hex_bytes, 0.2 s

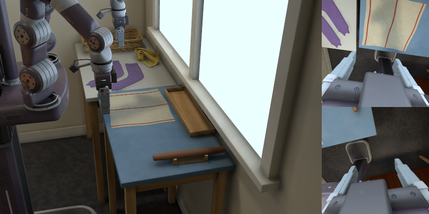R -184 648 1153, 0 100 0, 22 0 -98, 94. L -190 660 1783, 0 100 0, 22 0 -98, 94. Base. Camera 989, 1 50 87, 100 -1 0

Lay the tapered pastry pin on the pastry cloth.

800800800800800800000800800800800800800000800800800
